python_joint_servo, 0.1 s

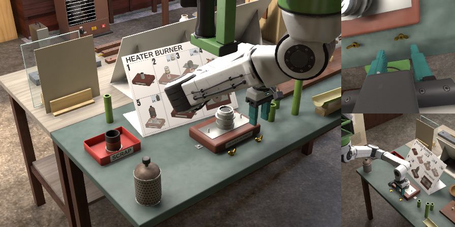R joints -27 58 96 108 -58 -94 -82, 646 -220 99, 0 0 -100, 2 -100 0, 46. Torso joints 496. Base. Camera -251 776 911, 70 -49 -51, -59 -81 -3
arm.servo_j([-0.479, 1.018, 1.679, 1.882, -1.008, -1.642, -1.431])
arm.gripper.move(0.046)
torso.move(0.496)
base.move(0.000, 0.000, 0.000)

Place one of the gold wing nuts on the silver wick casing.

arm.servo_j([-0.469, 0.973, 1.722, 1.866, -0.956, -1.612, -1.446])
